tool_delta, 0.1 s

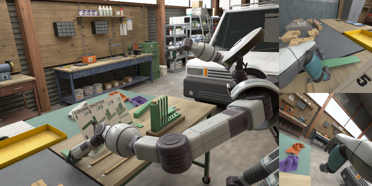R 260 283 1916, -25 87 42, -47 -49 73, 57, tips 22 19 153, 29 96 155, 6 97 155. L -386 679 985, -37 85 38, 74 1 68, 17, tips 25 -31 134, 26 -83 136, 9 -54 85. Base. Camera 708, -2 30 95, 100 6 0

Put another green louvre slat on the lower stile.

R500500500t500500500i500500500m500499500 L503499467500484500485t499494498i501508497m500500496 B500500500
